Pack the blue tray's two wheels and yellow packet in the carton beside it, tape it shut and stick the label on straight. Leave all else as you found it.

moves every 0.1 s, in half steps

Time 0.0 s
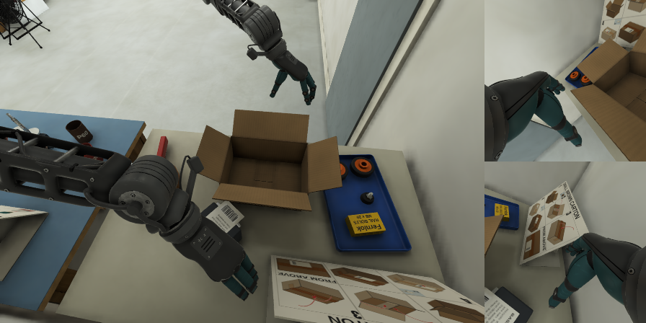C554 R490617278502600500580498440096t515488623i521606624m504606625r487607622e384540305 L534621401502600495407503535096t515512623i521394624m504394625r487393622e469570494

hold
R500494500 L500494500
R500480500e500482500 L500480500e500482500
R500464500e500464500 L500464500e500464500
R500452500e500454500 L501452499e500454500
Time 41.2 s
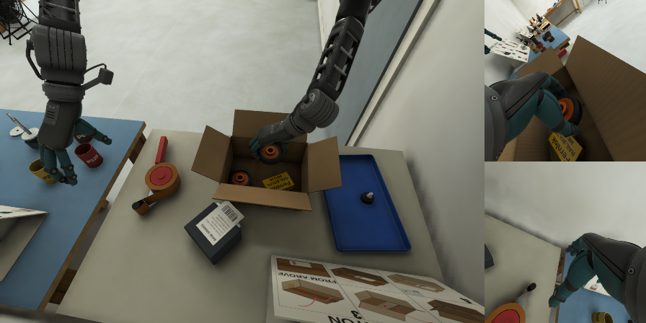C554 R410602328500600498466498406096t515488623i521606624m504606625r487607622e388532436 L517647367500600501599500487068t515496625i521414625m504412625r487417622e575555430

L500588500
L500580502
L500562500
L500542500
L500520500
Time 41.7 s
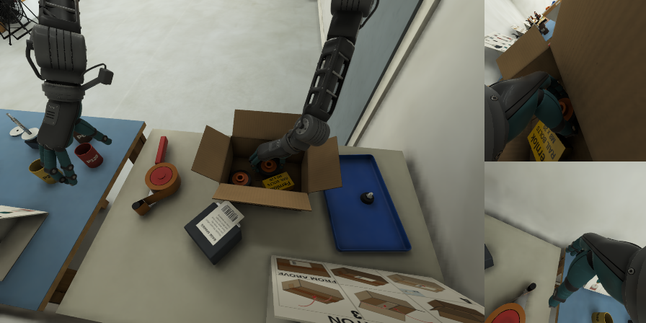C554 R410602328500600498466498406096t515488623i521606624m504606625r487607622e388532436 L517664367500600501599501487068t515496625i521414625m504412625r487417622e568558422

L500506500
hold
hold
L500500500t500487500i500507500m501504500
L500502500t500496500i500502500m500501500r500501500
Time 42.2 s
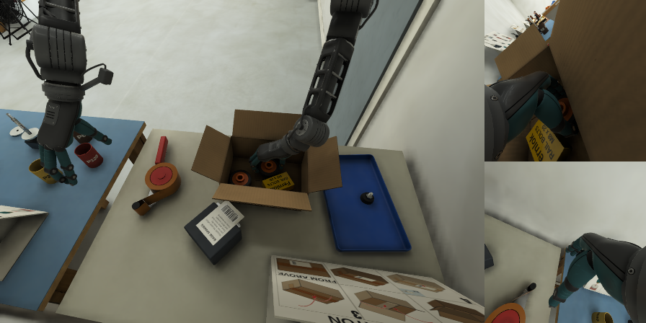C554 R410602328500600498466498406096t515488623i521606624m504606625r487607622e388532436 L517665367500600501599500487068t515497625i521414625m504412625r487417622e568558421

L500502500t500501500i500499500m500499500r500499500
Lt500503500i500497500m500497500r500496500
Lt500504500i500495500m500495500r500494500
L500496500t500510500i500488500m500489500r500485500
L500478500t500507500i500489500r500487500
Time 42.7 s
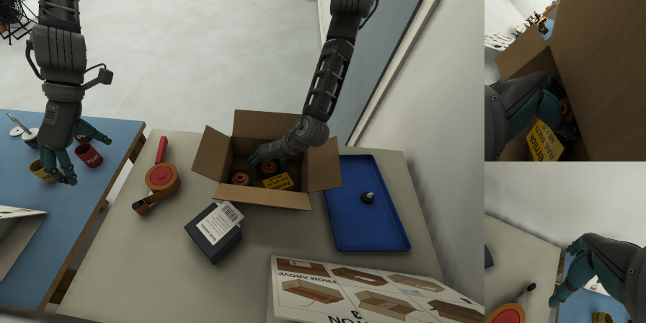C554 R410602328500600498466498406096t515488623i521606624m504606625r487607622e388532436 L516664367500600500599500487088t515506625i521404626m504403626r487405622e568558421

L500456502r500490499
L502434502i500498500e522490538
L500418502e525488540
L500408500e528486538
L500406500r501500500
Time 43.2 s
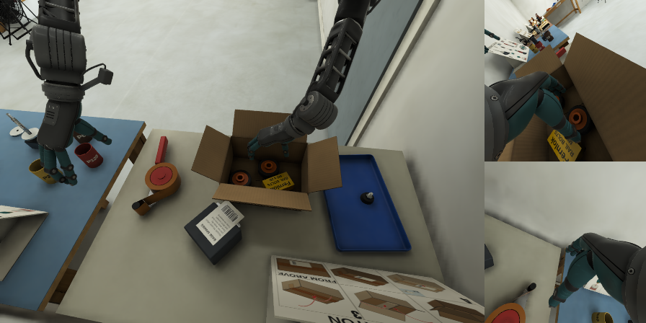C554 R410602328500600498466498406096t515488623i521606624m504606625r487607622e388532436 L517647367500600500599500487092t515507624i521400626m504400625r487399621e574555430

L500404500
L500406500
L500418502
L500434500
L500462500
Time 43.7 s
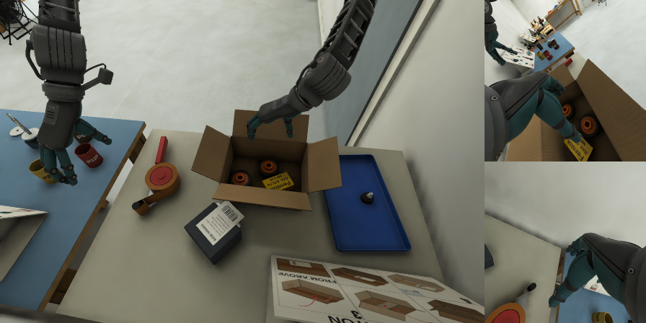C554 R410602328500600498466498406096t515488623i521606624m504606625r487607622e388532436 L517623367500600500599500487092t515507624i521400626m504400625r488399621e580552436

L498486500
hold
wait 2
Rr500499500
Ri501500500m501500500r500480501
Ri502500500m502500500r501448487
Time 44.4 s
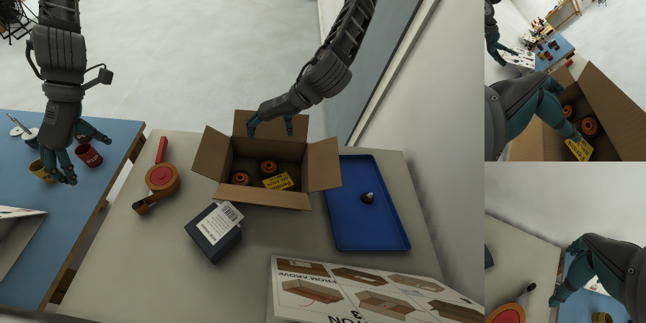C554 R410602328500600498466498406096t515488623i521606624m504606625r487601622e388532436 L516622367500600501599500487092t515507624i521400626m504400625r488399621e580552436

Ri502500500r502438457
Rr502460447
Rr502487462
Rr501498487
Rr500500495
